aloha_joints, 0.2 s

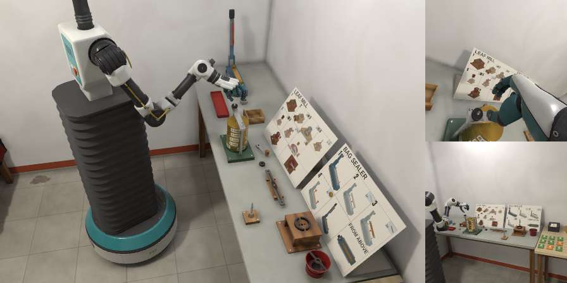R joints 19 5 106 -33 -81 41, 516 -366 272, 26 -23 -94, 62 -70 34, 38, tips 15 20 125, 24 73 125, 7 74 125, -10 40 66, -22 39 59. Torso joints 429. Base. Camera -392 -1488 1215, 43 63 -65, 82 -57 0
[0.328, 0.094, 1.856, -0.580, -1.420, 0.709, 0.40, 0.015, 0.020, 0.125, 0.024, 0.073, 0.125, 0.007, 0.074, 0.125, -0.010, 0.040, 0.066, -0.022, 0.039, 0.059, 0.429, 0.000, 0.000, 0.000]

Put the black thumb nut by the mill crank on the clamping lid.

[0.246, 0.168, 1.931, -0.485, -1.308, 0.650, 0.39, 0.015, 0.020, 0.125, 0.024, 0.073, 0.125, 0.007, 0.073, 0.125, -0.010, 0.040, 0.066, -0.021, 0.039, 0.059, 0.429, 0.000, 0.000, 0.000]
